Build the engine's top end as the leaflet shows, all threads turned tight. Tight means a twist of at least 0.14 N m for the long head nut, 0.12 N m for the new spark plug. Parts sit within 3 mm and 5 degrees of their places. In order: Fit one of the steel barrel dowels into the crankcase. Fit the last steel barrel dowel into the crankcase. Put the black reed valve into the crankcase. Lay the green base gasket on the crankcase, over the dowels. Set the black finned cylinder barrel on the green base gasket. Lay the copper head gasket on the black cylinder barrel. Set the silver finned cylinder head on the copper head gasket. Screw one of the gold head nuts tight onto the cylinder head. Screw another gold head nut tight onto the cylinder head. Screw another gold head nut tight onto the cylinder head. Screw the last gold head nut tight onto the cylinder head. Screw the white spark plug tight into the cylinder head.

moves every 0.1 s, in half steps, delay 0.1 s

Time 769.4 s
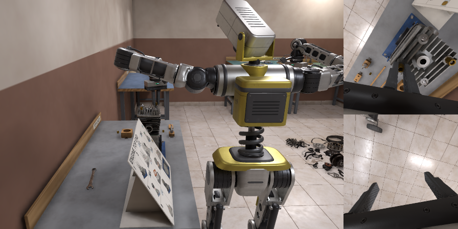C519 R661579593500600501449499586100e700550538 L477602585500600501406500467012e450534519

L500502500499568502500
hold
L500502500500504500500
hold
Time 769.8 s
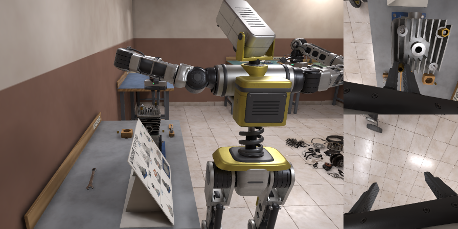C519 R661579593500600501449499586100e700550538 L477602585500600501401499517012e450535519

hold
L500502500500498500510
hold
hold
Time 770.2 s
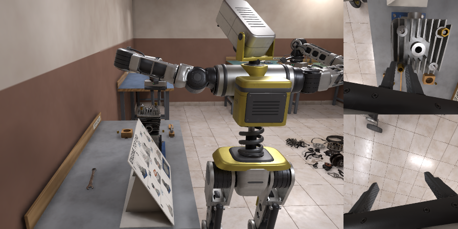C519 R661579593500600501449499586100e700550538 L477602585500600501401500517022e450535519

hold
L500498500500492500500
L499498502500452500500
L499500502500408500500e501498503
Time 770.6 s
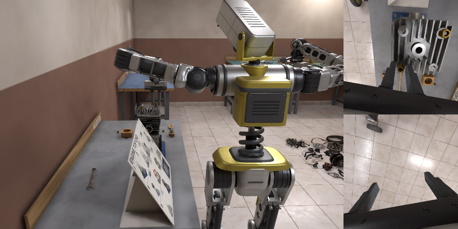C519 R661579593500600501449499586100e700550538 L477602585500600500401500511022e450535519

L500500500500386500500
L500500500500382500500
L500498500501380498500
L500500500501380498500
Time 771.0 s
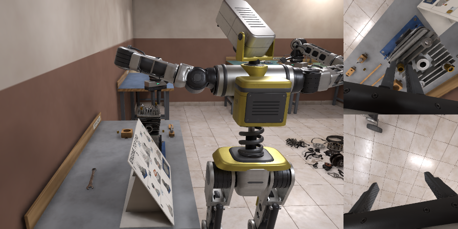C519 R661579593500600501449499586100e700550538 L477602585499600500424499435022e451533519

L500500500500380500500
L500500500500380500500e502494501
L500500500502380501500
L500502500500382500500
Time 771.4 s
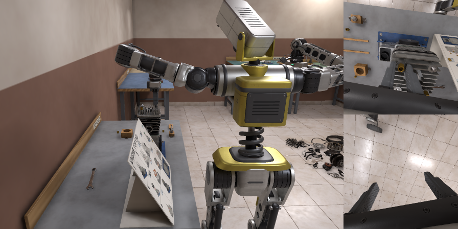C519 R661579593500600501449499586100e700550538 L477602585500600500502500400022e452531519

L500500500501382498500
L500500500501380498500
L500500500500380500500
L500500500500380500500e506484502
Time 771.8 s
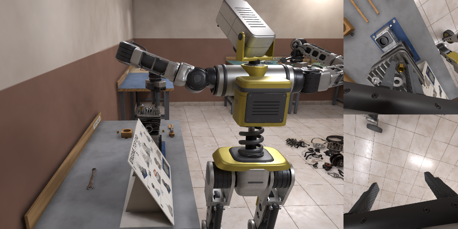C519 R661579593500600501449499586100e700550538 L477602585500600500578500437022e452529519

L500498500502382501500
L500500500500382500500
L500500500500380500500
L500500500500380500500
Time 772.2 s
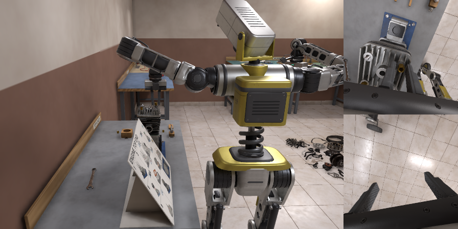C519 R661579593500600501449499586100e700550538 L477602585500600500598500519022e454525520

L500500500500380500500
L500500500500380500500
L500500500502382501500e514476503
L500500500503382499500
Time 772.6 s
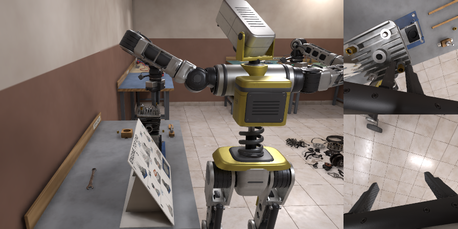C519 R661579593500600501449499586100e700550538 L477602585499600500548500588022e457518522

L500500500501380498500
L500500500500388500500
L500500500500430500500
L500500500500474500478
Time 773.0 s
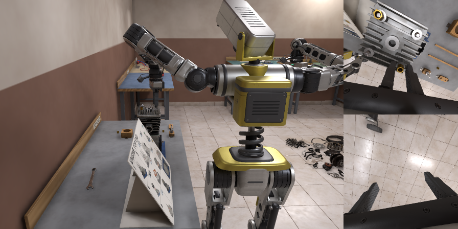C519 R661579593500600501449499586100e700550538 L477602585499600500470499595022e461513523

hold
L500500500
hold
hold
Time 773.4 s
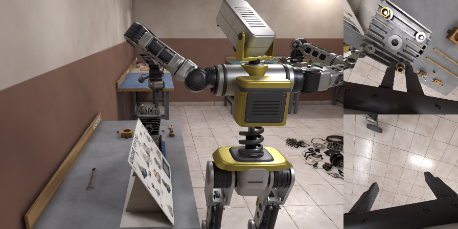C519 R661579593500600501449499586100e700550538 L477602585499600500465500594013e462512524

hold
L500500500500508500500
L500500500500548500500
L500500500500592500500
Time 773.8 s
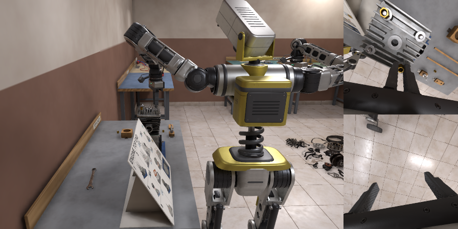C519 R661579593500600501449499586100e700550538 L477602585499600500471500596012e462512523

L500500500500614500500
L500500500500618500500
L500500500500620500500
L500500500499620502500
